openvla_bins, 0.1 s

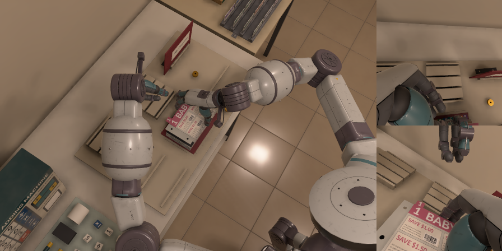R 18 -45 1459, -12 42 90, -84 -53 13, 104, tips 22 -5 153, 30 120 154, 6 119 154. L -98 -110 1333, 69 9 72, 72 2 -69, 16, tips 22 -39 154, 30 -76 154, 6 -76 155. Base. Camera 1386, 9 -41 -91

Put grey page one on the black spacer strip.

128 128 128 128 128 128 191 128 128 128 128 128 128 128 128 128 131 112 136 133 119 136 36 128 128 128 128 128 128 128 128 128 128 128 128
